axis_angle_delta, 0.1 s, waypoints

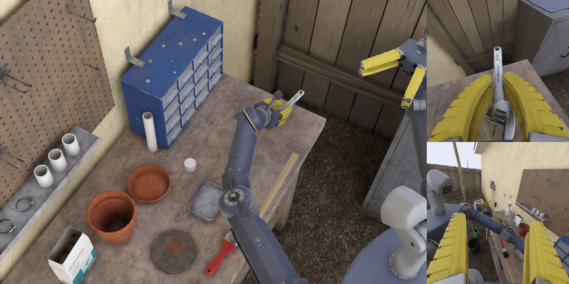R 357 -231 636, -4 100 -9, 100 4 -1, 110. L 729 -306 87, 15 -83 -54, -99 -17 -1, 20. Camera -100 643 1757, 44 -33 -84, -61 -79 0

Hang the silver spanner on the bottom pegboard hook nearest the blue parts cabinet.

right position: 0.0 0.0 0.0
left position: 1.2 1.6 1.0; rotation: 0.85 0.49 -0.21 0.5; gripper: 1.1
